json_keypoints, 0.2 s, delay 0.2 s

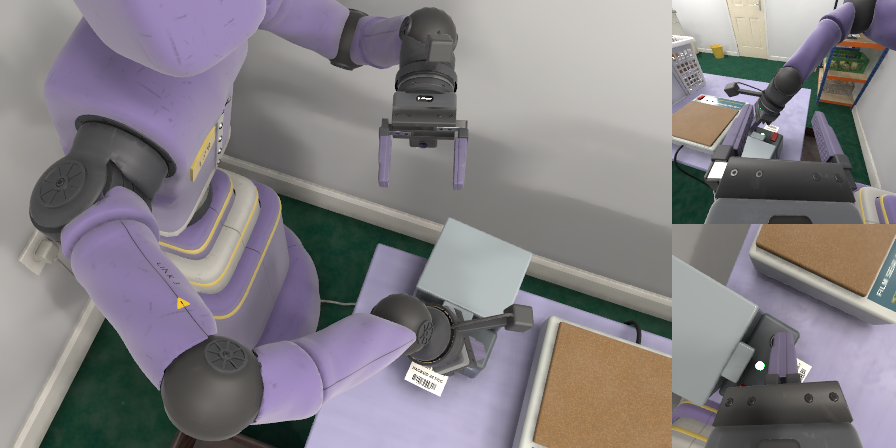R 495 -112 765, 55 22 -81, 50 -86 10, 0. L 369 0 947, 25 -97 -7, -96 -24 -11, 68. Camera 394 -341 1575, -13 38 -92, 94 34 0
{"right": {"points": [429.2, -138.7, 861.7, 489.7, -103.2, 763.8, 499.7, -120.4, 765.8]}, "left": {"points": [338.6, 116.3, 955.7, 326.2, -10.2, 942.3, 411.0, 11.0, 952.1]}}

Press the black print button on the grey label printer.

{"right": {"points": [421.4, -140.8, 903.7, 472.4, -87.3, 804.2, 503.2, -140.7, 810.6]}, "left": {"points": [339.0, 116.2, 955.7, 326.5, -10.3, 942.3, 411.4, 10.9, 952.1]}}
